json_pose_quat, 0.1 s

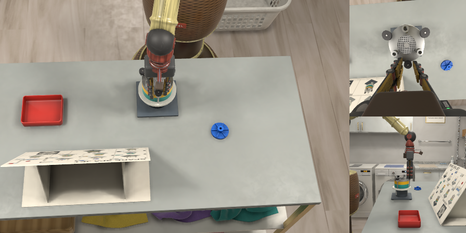R 634 -19 167, -1 0 -100, -19 98 0, 31. Base. Camera 1419 79 1522, -46 -2 -89, -14 99 5
{"arm": {"position": [0.634, -0.019, 0.167], "rotation": [0.003, 0.094, -0.996, 0.001], "gripper": 0.031}, "base": [0.000, 0.000, 0.000]}

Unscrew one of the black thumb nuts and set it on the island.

{"arm": {"rotation": [0.002, 0.251, -0.968, -0.001], "gripper": 0.016}}
